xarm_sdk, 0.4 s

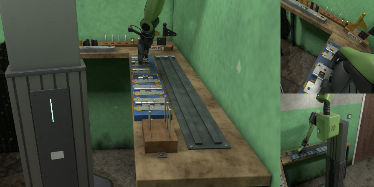R 135 -418 21, -7 15 -99, 97 -24 -10, 21, tips 17 21 106, 17 71 108, 7 44 68, -10 42 59. Base. Camera -1171 -32 406, 89 -27 -37, -29 -96 0
arm.set_servo_cartesian([135.4, -418.4, 20.9, -174.0, -7.5, 75.2])
arm.set_gripper_position(186)
arm.move_thumb(16.9, 21.4, 106.5)
arm.move_index(16.7, 70.8, 108.0)
arm.move_middle(6.5, 44.0, 67.9)
arm.move_ring(-9.8, 41.7, 59.5)
base.move(0.0, 0.0, 0.0)

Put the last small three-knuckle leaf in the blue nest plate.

arm.set_servo_cartesian([134.5, -420.0, 20.7, -174.0, -7.5, 75.2])
arm.set_gripper_position(158)
arm.move_thumb(16.7, 22.4, 105.9)
arm.move_index(16.9, 67.7, 106.9)
arm.move_middle(6.5, 43.8, 67.1)
base.move(0.3, 0.0, 0.0)
